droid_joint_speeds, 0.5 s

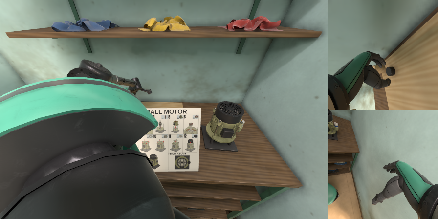R joints 114 104 -58 126 -72 101 -161, 259 -376 481, 0 0 -100, 99 14 0, 96, tips 15 -12 123, 21 106 124, 4 106 125, -13 107 122, -28 104 102. L joints 78 87 -116 56 58 -50 54, 223 832 70, -47 18 -87, -38 -92 2, 46, tips 15 -16 125, 24 -77 125, 6 -77 125, -10 -40 66, -22 -39 59. Torso joints 409. Base. Head 57 39. Camera 51 72 579, 42 65 -63, 84 -55 -1

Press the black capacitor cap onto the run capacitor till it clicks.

[0.00, 0.00, 0.00, 0.00, 0.00, 0.00, 0.00, 0.00, 0.000, 0.000, 0.000, 0.000, 0.000, 0.000, 0.000, 0.000, 0.000, 0.000, 0.000, 0.000, 0.000, 0.000, 0.000, -0.15, -0.13, -0.05, -0.30, 0.26, 0.17, -0.11, 0.52, 0.000, 0.000, 0.000, 0.000, 0.000, 0.000, 0.000, 0.000, 0.000, 0.000, 0.000, 0.000, 0.000, 0.000, 0.000, 0.000, 0.000, 0.000, 0.000, 0.00, 0.00]
